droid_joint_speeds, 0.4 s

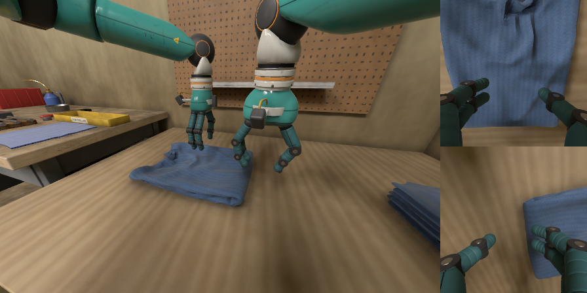R joints 96 2 -72 62 79 -85 -28, 437 178 119, 9 5 -99, -29 96 2, 51, tips 0 -35 146, 12 34 146, -12 33 146. L joints 73 79 -73 95 -87 77 53, 463 385 108, 0 0 -100, 93 37 0, 70, tips 0 44 146, 12 -43 147, -12 -43 147. Torso joints 484. Base. Head 42 24. Camera 177 62 274, 68 61 -41, 67 -74 0

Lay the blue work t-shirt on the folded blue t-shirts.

[-0.05, -0.03, 0.06, -0.05, -0.02, -0.03, 0.62, 0.66, 0.000, 0.009, 0.000, 0.000, -0.008, 0.002, 0.000, -0.010, 0.001, 0.05, -0.13, 0.00, -0.14, -0.03, 0.08, -0.34, 0.61, 0.000, -0.027, 0.000, 0.000, 0.021, 0.000, 0.000, 0.021, 0.000, 0.000, 0.000, 0.000, 0.000, 0.00, 0.00]
